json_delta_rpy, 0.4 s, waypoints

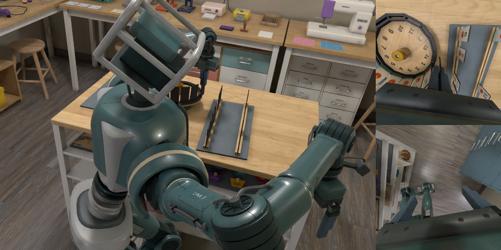R 343 -337 254, 0 0 -100, 0 -100 0, 110. L 401 517 146, 1 0 -100, 74 -67 1, 3. Base. Camera -115 -772 835, 28 78 -55, 95 -29 7

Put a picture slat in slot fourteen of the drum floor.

{"right": {"position": {"x": 0.0, "y": -0.1, "z": -0.3}}, "left": {"position": {"x": -9.5, "y": 10.5, "z": -8.9}, "rotation": {"roll": 1.8, "pitch": 1.0, "yaw": 0.0}, "grip": 0.00}, "base": {"forward": -0.5, "left": 0.3, "turn_left": 0.0}}
